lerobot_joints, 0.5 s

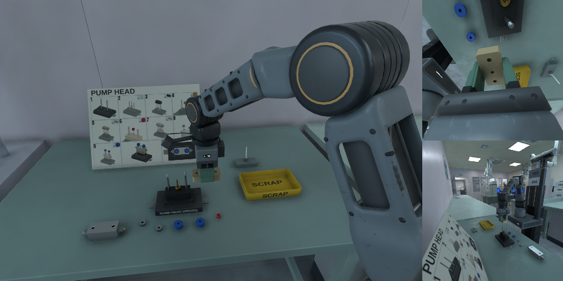R joints -32 24 99 0 57 119, 452 249 139, 1 1 -100, 100 6 1, 36. Torso joints 456. Base. Camera -86 253 544, 87 -3 -49, -5 -100 -2
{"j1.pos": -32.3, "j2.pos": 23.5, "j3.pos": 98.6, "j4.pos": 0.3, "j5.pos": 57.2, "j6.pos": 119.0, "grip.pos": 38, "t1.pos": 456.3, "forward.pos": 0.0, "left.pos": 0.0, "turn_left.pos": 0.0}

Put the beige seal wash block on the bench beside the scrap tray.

{"j1.pos": -23.3, "j2.pos": 19.1, "j3.pos": 119.1, "j4.pos": 0.2, "j5.pos": 41.5, "j6.pos": 110.0, "grip.pos": 1, "t1.pos": 456.3, "forward.pos": -0.1, "left.pos": 0.0, "turn_left.pos": 0.0}
